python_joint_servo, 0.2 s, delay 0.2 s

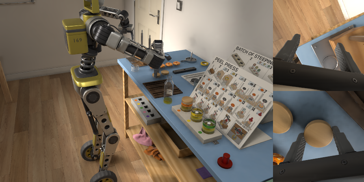R joints 60 20 -78 87 -118 90 -77, 442 -54 26, 0 0 -100, -63 -77 0, 54. L joints 94 78 -99 128 -117 90 -77, 384 367 170, 26 32 -91, 78 -62 0, 72. Torso joints 471. Base. Camera -234 -1356 716, 33 81 -49, 93 -37 0
right.servo_j([1.047, 0.350, -1.354, 1.523, -2.059, 1.564, -1.338])
right.gripper.move(0.054)
left.servo_j([1.633, 1.355, -1.734, 2.236, -2.036, 1.575, -1.340])
left.gripper.move(0.072)
torso.move(0.471)
base.move(0.000, 0.000, 0.000)

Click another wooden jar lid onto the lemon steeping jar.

right.servo_j([1.121, 0.507, -1.284, 1.621, -1.959, 1.646, -1.376])
right.gripper.move(0.044)
